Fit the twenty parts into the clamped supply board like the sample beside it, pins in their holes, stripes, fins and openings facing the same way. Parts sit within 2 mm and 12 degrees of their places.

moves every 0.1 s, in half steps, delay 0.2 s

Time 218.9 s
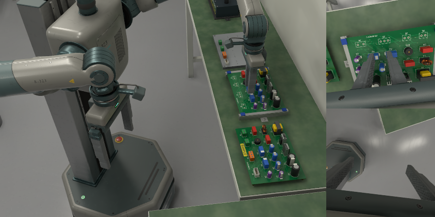C544 R452695420500600500463500407128e366632419 L559744531501600499492501600030e546662612

L474498635
L474498637
L474500637
L472500637
L472500637e451516630
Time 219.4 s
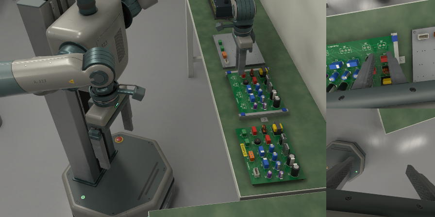C544 R451695420500600500463500407128e366632419 L554744559501600500492501600030e542660639

L474498635e444518627
L474498635e438524623
L472500635e432534622
L472500635e425538617
L474500635
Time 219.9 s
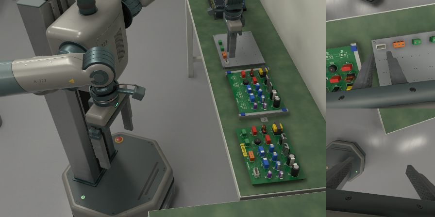C544 R451695420500600500463500407128e366632419 L548744587500600499492501600030e531664667

L473500633
L474502625
L477512602
L486520573
L491524542
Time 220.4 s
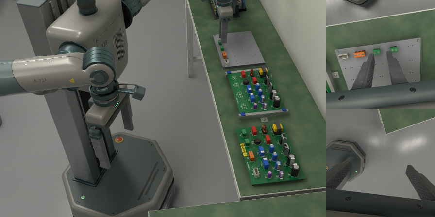C544 R452695421500600500463500407128e366632419 L543744614500600499492501600030e513675692

L494520519
hold
hold
L498500500
hold
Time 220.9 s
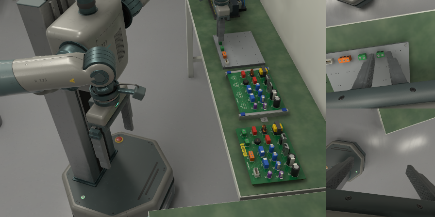C544 R452695421500600500463500407128e367632419 L542748621500600500492500600030e506681699

hold
L500508500
L498518500
L498526500
L498528500
L498522500
L498518500
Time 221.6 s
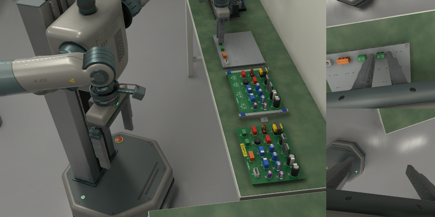C544 R452695421500600500463500407128e367632419 L542751621500600500492500600030e507681699

hold
hold
hold
L498498500500500500470
hold
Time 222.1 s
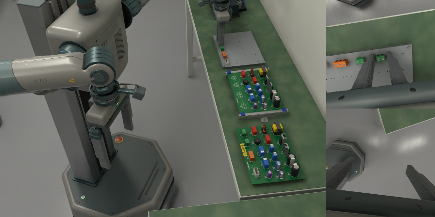C544 R452695421500600500463500407128e367632419 L542755621500600500492500600030e507682698

hold
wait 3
L498490502
L500478498
L500456486e511476488
L503440465e527462474
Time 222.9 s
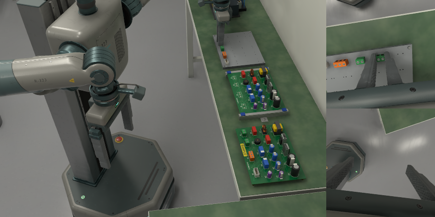C544 R452695421500600500463500407128e367632419 L542754621500600500492500600019e507682698

L507440430e552442449
L509454400
L512474377
L512488367
L512494365e585452380
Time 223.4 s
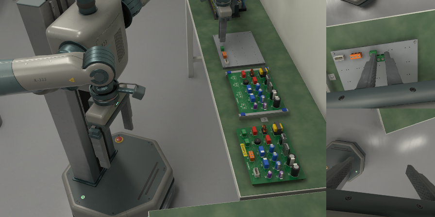C544 R451695421500600500463500407128e367632419 L543745612500600500492500600019e514674691

L512498363e578456375
L514498363e570460374
L514500363e563468370
L512500365e555474370
L511504373
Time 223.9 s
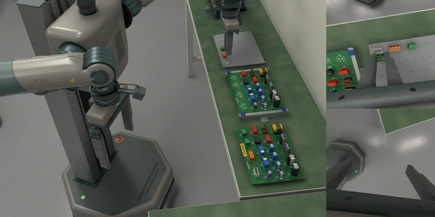C544 R452695421500600500463500407128e366632419 L546743584500600501491499600019e532663666

L509516398
L506526427
L505528459
L502522484
hold
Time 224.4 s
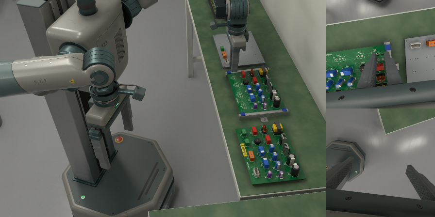C544 R452695420500600500463500407128e366632419 L549746559500600501492499600019e541660642

hold
hold
L498500502
hold
hold
hold
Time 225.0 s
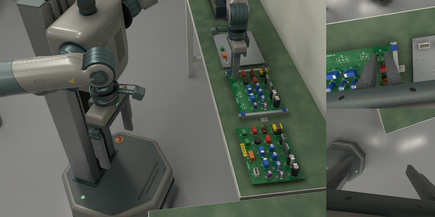C544 R451695420500600500463500407128e366632419 L549749557500600500492500600019e542662639

hold
L499498504
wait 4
L500504502
L500506502
L500508502
L498508502
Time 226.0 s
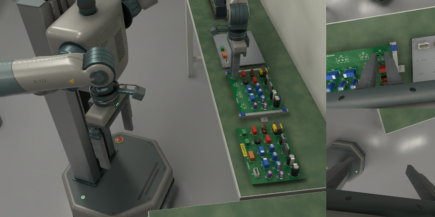C544 R451695420500600500463500407128e366632419 L549749557500600500492500600019e542662640

L498506502
L498504502
hold
L498502502
L498504502
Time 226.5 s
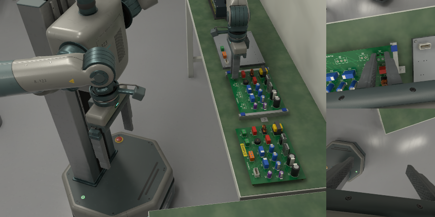C544 R452695420500600500463500407128e366632419 L549750557500600500492500600019e543663639

L498506502
L500508502
L500508502
hold
hold
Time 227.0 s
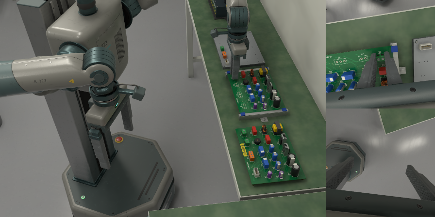C544 R451695420500600500463500407128e366632419 L549752557500600500492500600019e543664639

hold
L498500502500500500510
L498500502500500500506
hold
hold
L498494502
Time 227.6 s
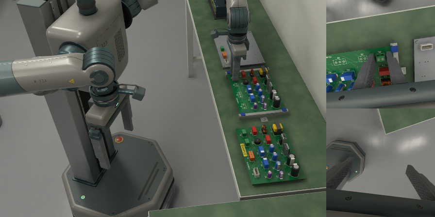C544 R452695420500600500463500407128e366632419 L549752557500600500492500600025e543664639

L498486502
L499474504
L499462508
L496462527500500500505
L491472554
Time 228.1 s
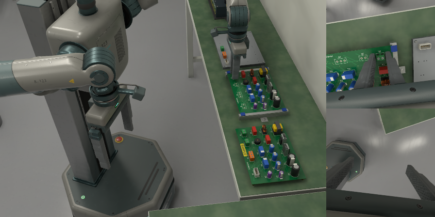C544 R452695420500600500463500407128e366632419 L549750557500600500492500600025e543663640

L489486582e472496580
L488494605
L485498615
L484500619500500500500
L482500621
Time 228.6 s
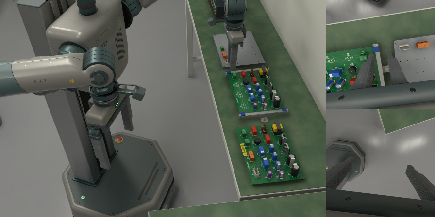C544 R452695420500600500463500407128e366632419 L548746571500600500492500600030e538662652

L484498621
L484498619
L483500617e429534602
L486504603
L489510580
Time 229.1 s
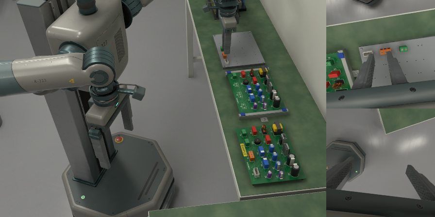C544 R452695421500600500463500407128e366632419 L545746596500600499492501600030e526668676

L493512551
L496514527
L495510511
hold
hold
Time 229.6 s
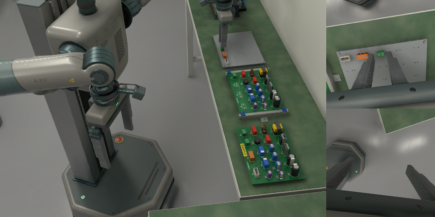C544 R452695421500600500463500407128e367632419 L543748609500600500492500600030e516674689

hold
hold
hold
L500498500
L500498498
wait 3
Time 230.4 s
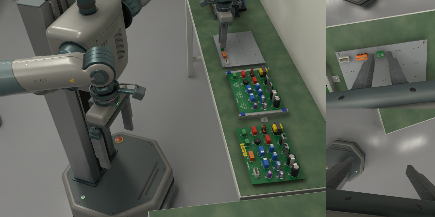C544 R452695421500600500463500407128e367632419 L543749609500600500492500600030e516674689

hold
L498510502
L498520500
L498526500
L498526500
L498522500
